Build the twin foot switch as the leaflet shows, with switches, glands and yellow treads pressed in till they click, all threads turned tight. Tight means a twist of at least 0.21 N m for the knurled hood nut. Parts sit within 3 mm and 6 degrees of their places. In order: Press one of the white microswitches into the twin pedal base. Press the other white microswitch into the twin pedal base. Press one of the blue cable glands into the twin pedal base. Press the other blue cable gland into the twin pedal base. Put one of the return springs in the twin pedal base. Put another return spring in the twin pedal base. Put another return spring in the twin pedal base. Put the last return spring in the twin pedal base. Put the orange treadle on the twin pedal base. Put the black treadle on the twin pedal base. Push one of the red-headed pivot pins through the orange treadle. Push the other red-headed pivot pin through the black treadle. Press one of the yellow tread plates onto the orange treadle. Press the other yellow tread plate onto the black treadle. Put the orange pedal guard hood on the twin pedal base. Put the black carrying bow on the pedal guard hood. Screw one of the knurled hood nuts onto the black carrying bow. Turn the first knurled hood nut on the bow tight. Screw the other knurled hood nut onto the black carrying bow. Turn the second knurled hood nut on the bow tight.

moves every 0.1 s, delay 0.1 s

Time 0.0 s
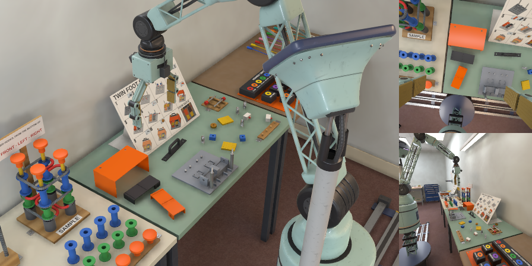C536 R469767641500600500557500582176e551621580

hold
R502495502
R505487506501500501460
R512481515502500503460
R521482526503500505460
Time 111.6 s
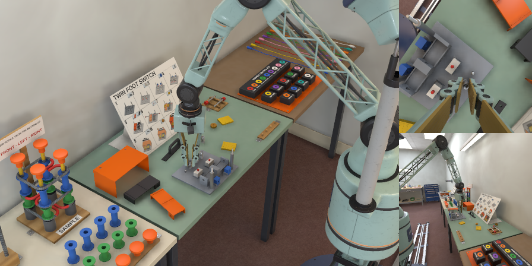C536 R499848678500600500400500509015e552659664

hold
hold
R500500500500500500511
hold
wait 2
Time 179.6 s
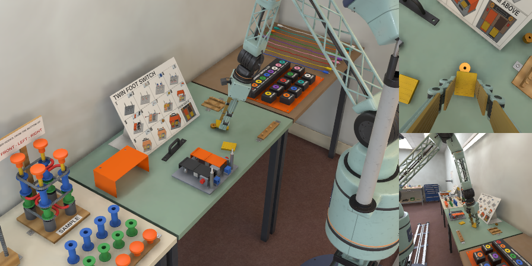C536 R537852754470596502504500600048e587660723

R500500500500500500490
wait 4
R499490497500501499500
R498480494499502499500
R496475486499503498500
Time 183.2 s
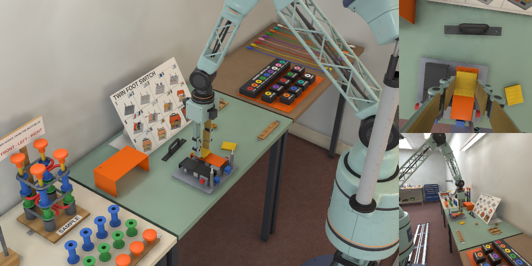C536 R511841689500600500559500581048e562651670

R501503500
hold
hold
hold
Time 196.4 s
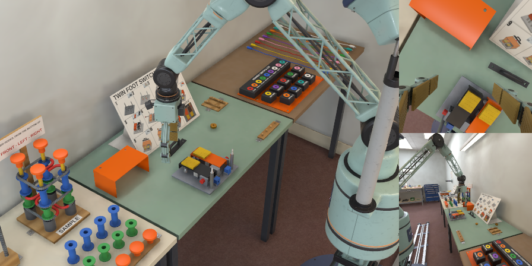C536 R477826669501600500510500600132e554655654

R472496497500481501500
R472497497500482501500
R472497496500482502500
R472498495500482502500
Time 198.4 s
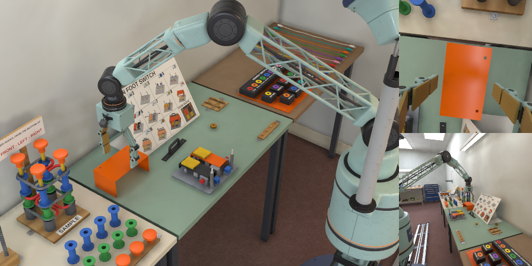C536 R431832663500600500419500559132e529684650

hold
R501506500
R502512500500499501500
R501516500
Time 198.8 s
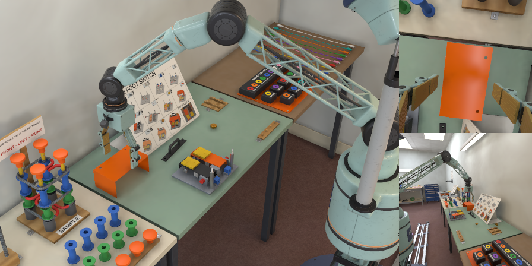C536 R431834663500600500419500559132e529684650

R500513500
R500510499
R501507500
R501503500
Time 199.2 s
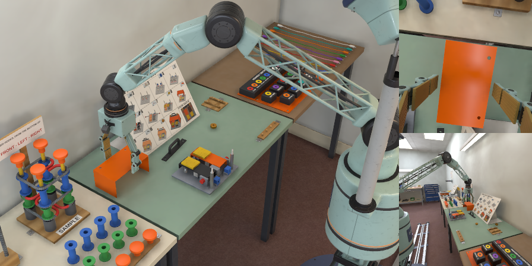C536 R432839662499600500419500558132e528686650

hold
hold
R500500500500500500460
R500500500500500500460
R500500500500500500460
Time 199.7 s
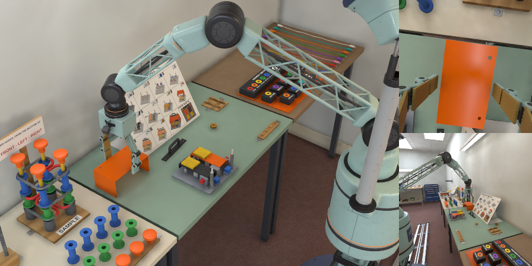C536 R432839663499600500419500558131e528687650

R500500500500500500460
R500501500500500500460
R500501500500500500490
R500501500500500500490
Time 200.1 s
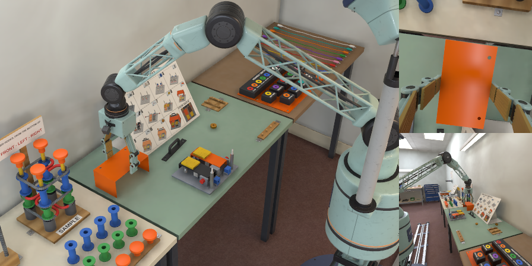C536 R432839663499600500419499558113e528686650

R500501500500500500490
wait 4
R500490500500501500500
R502479500500502500500
R507466501500507500500
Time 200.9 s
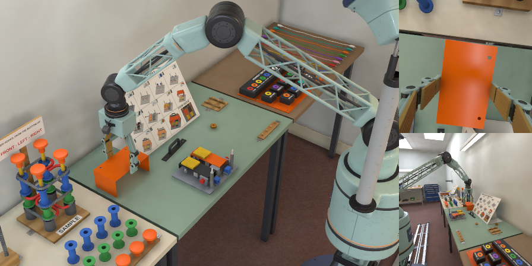C536 R432839663499600500419500559112e528686650

R511459501500511500500
R516461501500515499500
R518466501500517499500
R519474501500518499500
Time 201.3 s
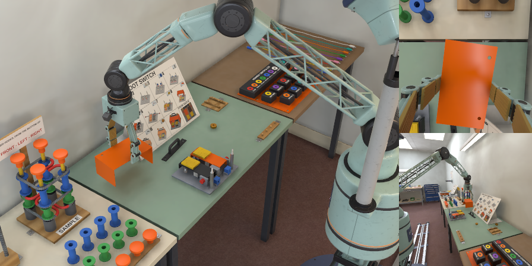C536 R437822663499600500432499573112e538672650

R520478501500519499500
R519481501500519499500
R519483501499518499500
R519485501499518499500
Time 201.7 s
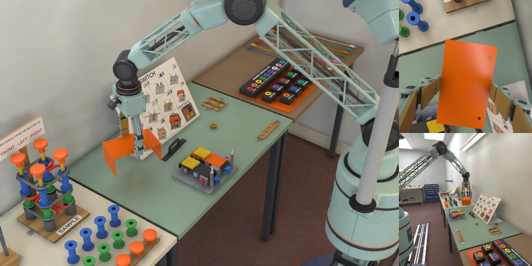C536 R446814663498600501455499589112e545663650

R519486501500518499500
R519488501500519499500
R520489501500519499500
R520490501500518499500
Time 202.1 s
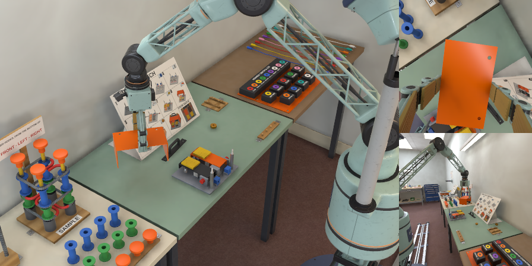C536 R453810664498600501479499598112e550658650

R519491501500518499500
R519491501500518499500
R519492502499518499500
R520492501499518499500
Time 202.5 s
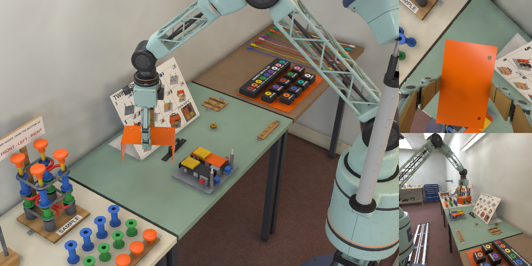C536 R462806664498600501511499599112e558650650

R520494502500518499500
R519494501500519499500
R519495501500519499500
R519496501500518499500
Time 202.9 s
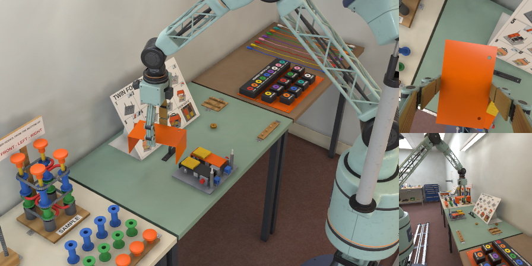C536 R470804665498600501539500592112e563646650

R519495501500518499500
R520496501500518499500
R519497502499518499500
R520497502499518499500
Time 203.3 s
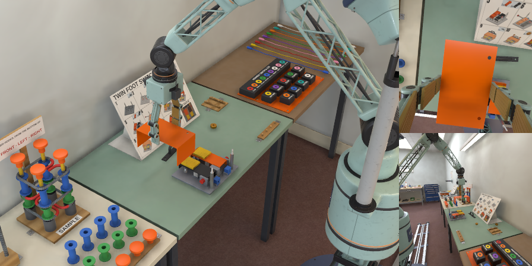C536 R479803666499600501563500578112e569641650

R520497501500518499500
R519499500500518499500
R519499501500518499500
R519499502500519499500
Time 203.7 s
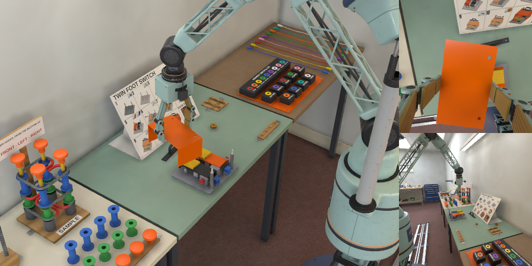C536 R487803666499600501582500557112e573638650

R520500501500519499500
R520501501500518499500
R519501501500518499500
R520501501500518499500
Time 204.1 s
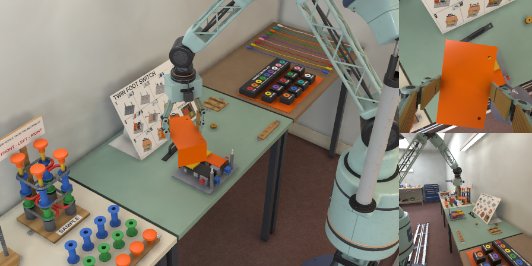C536 R495804667500600501595500532112e578635650

R519502502500518500500
R519504502500518500500
R520504501500518499500
R519505500500518499500
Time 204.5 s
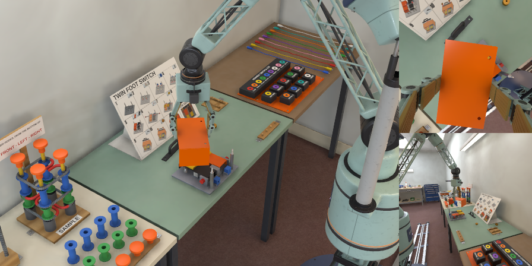C536 R503806668499600501600501504112e581633651

R519506501500519499500
R519508501500519499500
R520510501499518499500
R520512501500518500500
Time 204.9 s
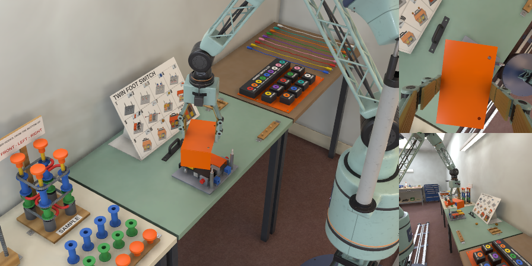C536 R511809668500600501598501478112e583632651

R519514502500518500500
R518516501500516499500
R516519501500514499500
R512522500500511499500
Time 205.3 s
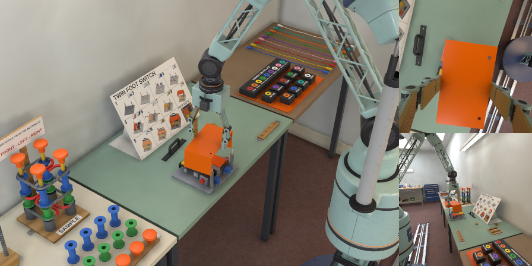C536 R519817669499600501587501451112e581633653

R508522500500508499500
R504517500500504499500
R502511500
R501504500
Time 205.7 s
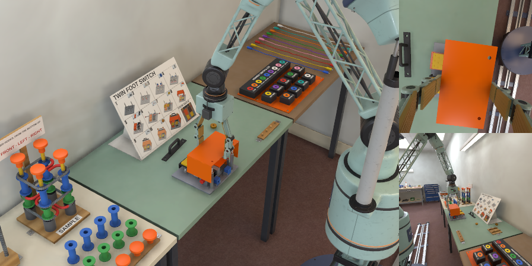C536 R523826669500600501582500442112e575637655

hold
hold
hold
R499500500
R499503500
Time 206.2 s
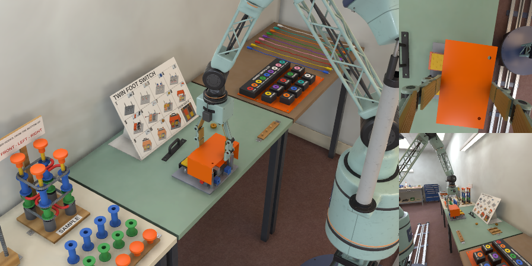C536 R523827669500600501582500442112e575638655

R499506500
R500508500
R501509500
R500510500
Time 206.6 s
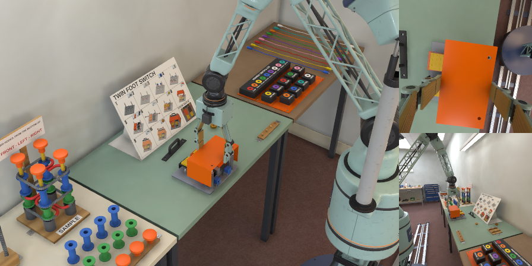C536 R522831669500600501582500442112e572640656

R500509500
R500508500
R501506499
R500505500
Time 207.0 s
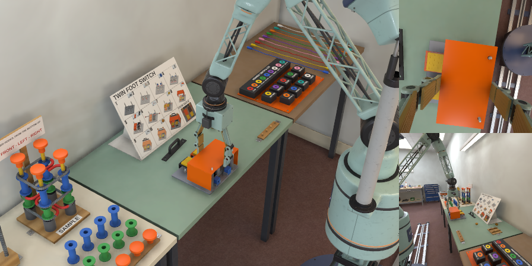C536 R522835669500600501582500442112e569642656

R500503500
R500501500
hold
R500499500
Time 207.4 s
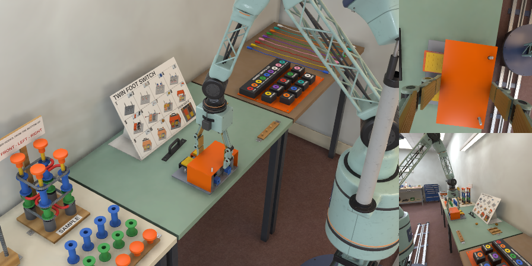C536 R522837669500600501582500442112e567644657

hold
hold
R500500500500500500511
hold
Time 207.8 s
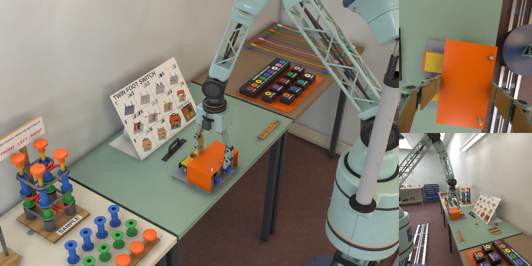C536 R522837668500600500582500442112e567644657

R500500500500500500500
hold
hold
hold
R500491500
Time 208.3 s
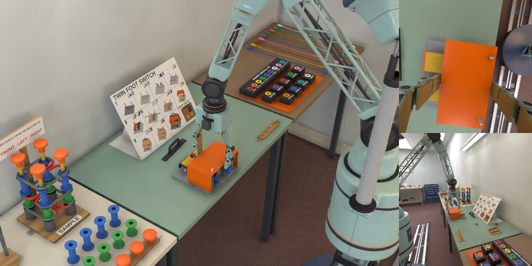C536 R522837668501600500582500442124e567644657

R499482501500500500460
R494478507500500500460
R487480514500499500460
R476484524500498499460
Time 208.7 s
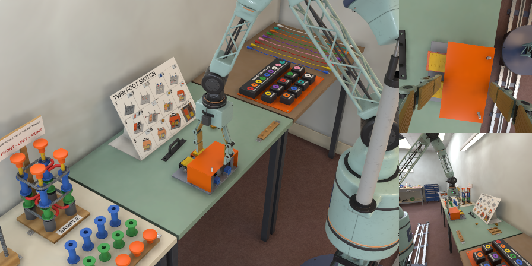C536 R521831669500600501582500442112e572640656

R469487532500498500460
R464494537500498500460
R464498538500498500460
R463503538501498501471
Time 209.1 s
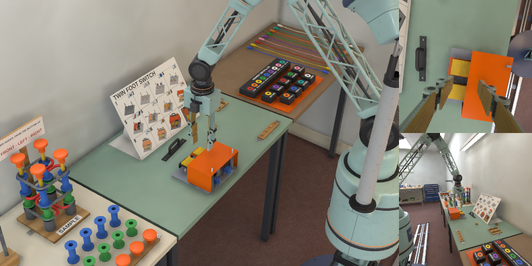C536 R509825682501600500583499445055e571642663

R463507538501498501500
R464510537501498502500
R465514536501498502500
R470518531501498502500
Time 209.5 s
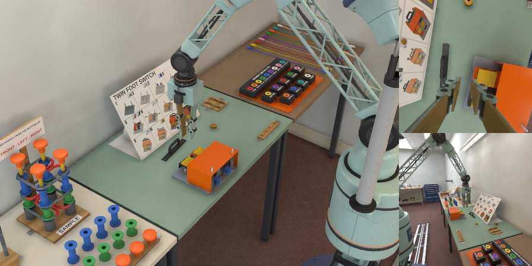C536 R492828700502600499585498448026e560654674

R475521526502498502500
R482523519
R489522511502499502500
R495518505
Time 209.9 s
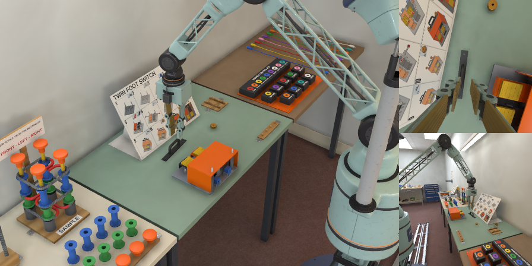C536 R482836710502600499587498450026e553664680

R498512502
R499506500
hold
hold
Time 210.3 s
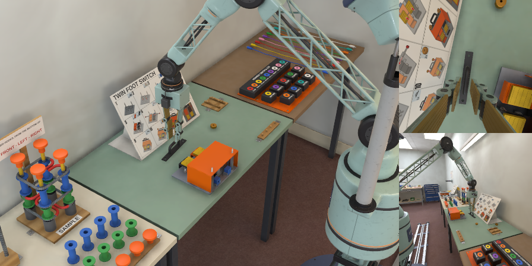C536 R481841711501600500587500450026e551666681

hold
R501507500
R501513500
R501516500
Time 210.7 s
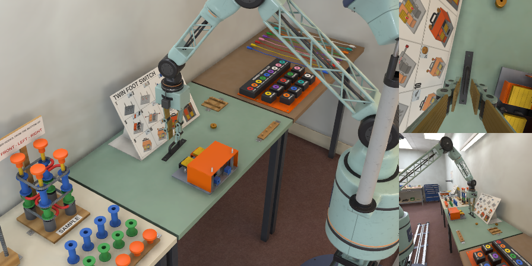C536 R481841710500600500587500450026e551666681

R500513500
R500509500
R500507500
hold
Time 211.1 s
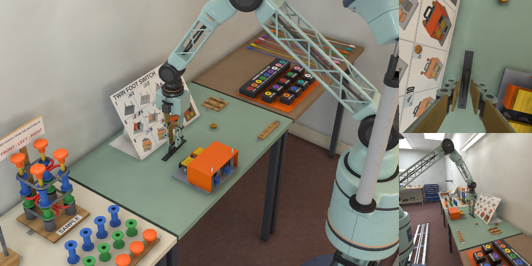C536 R482848711500600500587500450026e548670682

R500501500
hold
R500500500500500500474
hold
hold
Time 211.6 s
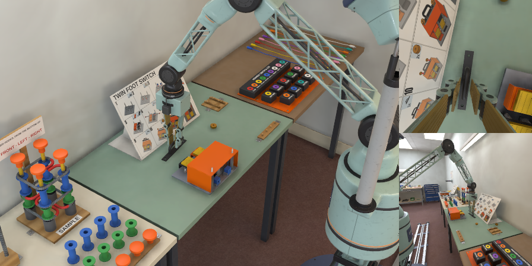C536 R482848710500600500587500450022e548670682

hold
hold
hold
hold
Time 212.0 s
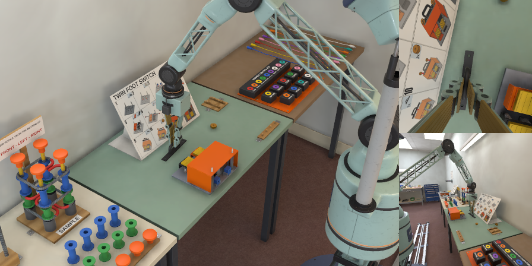C536 R482848710500600500587500450010e548670682

hold
R500490499
R502479498
R506466494
R510460489
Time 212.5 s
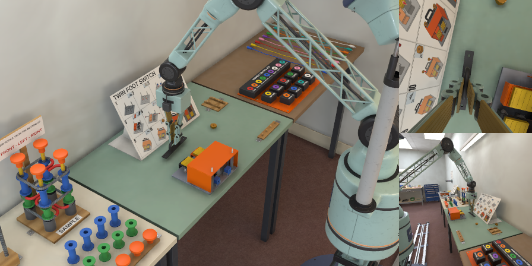C536 R483840709499600501587501450010e552664680

R518458482
R524460477500501499500
R529465472499502499500
R533469469499502498500
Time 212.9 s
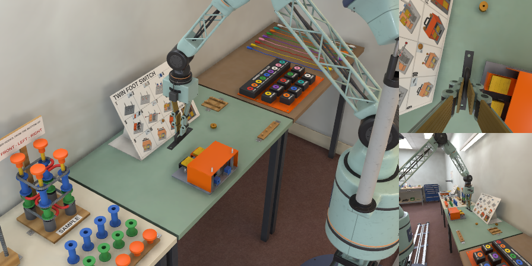C536 R492824700498600501586502449010e565649671

R535475467499502498500
R536479465499502498500
R537484465499503498500
R538488464
